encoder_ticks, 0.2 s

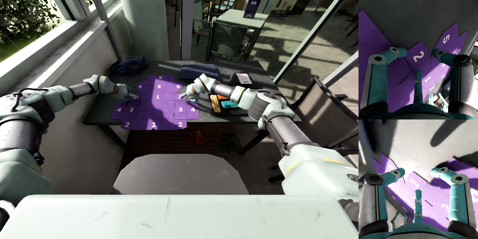R joints 70 19 -85 68 -141 58 52, 700 -57 832, 52 25 -82, -85 23 -47, 61, tips 0 -40 146, 33 18 146, -34 19 146. L joints 77 43 -101 63 -96 38 18, 699 327 831, 52 -24 -82, 85 23 48, 61, tips 0 40 147, 33 -16 146, -34 -20 147. Torso joints 377. Base. Camera 100 2 1401, 58 0 -82, 0 -100 0
2842,2263,1077,2823,446,2706,2638,61,0,-40,146,33,18,146,-34,19,146,2923,2539,903,2766,954,2484,2256,61,0,40,147,33,-16,146,-34,-20,147,377,0,0,2048

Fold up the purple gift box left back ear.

2828,2337,1070,2946,398,2728,2692,63,0,-40,146,34,19,146,-34,19,146,2948,2574,849,2908,818,2455,2463,63,0,40,147,34,-21,147,-34,-19,147,378,0,0,2048
